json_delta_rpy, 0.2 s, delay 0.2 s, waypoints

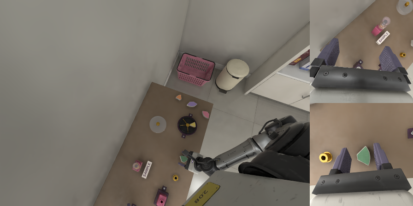R 109 -166 46, 53 29 -80, 48 -88 0, 53. L 147 207 217, 68 -30 -67, -40 -91 0, 94. Base. Head -39 69. Camera 203 -35 933, 28 -23 -93, -63 -78 0

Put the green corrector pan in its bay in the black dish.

{"right": {"position": {"x": 0.2, "y": -1.0, "z": -15.7}, "rotation": {"roll": -0.1, "pitch": 0.0, "yaw": 0.1}, "grip": 0.30}, "left": {"position": {"x": 0.2, "y": -0.1, "z": 0.3}, "rotation": {"roll": -0.1, "pitch": 0.3, "yaw": 0.1}}, "base": {"forward": 0.0, "left": 0.1, "turn_left": 0.0}, "head": {"pan": 0.2, "tilt": 0.0}}
